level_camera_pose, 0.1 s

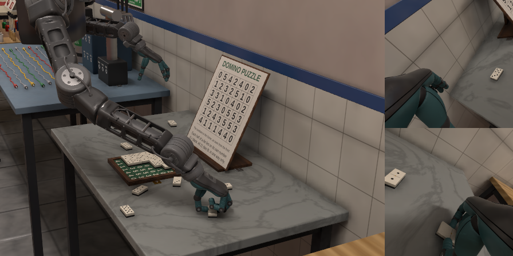R 70 754 1380, -2 100 0, 100 2 0, 10, tips 17 28 106, 18 64 108, 6 43 71, -10 41 63. L -160 600 2306, 0 100 0, -100 0 6, 96, tips 15 12 123, 21 -106 124, 4 -106 125, -13 -107 122. Camera 755, 1 34 94, 100 -2 0
R518688595498600500600502500010t500500500i500500500m500500500r500500500 L460650827500600500400500506096t500500500i500500500m500500500r500500500

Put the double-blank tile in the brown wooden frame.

R517686595498600500600502499000t500505498i501493498m500500497r500500497
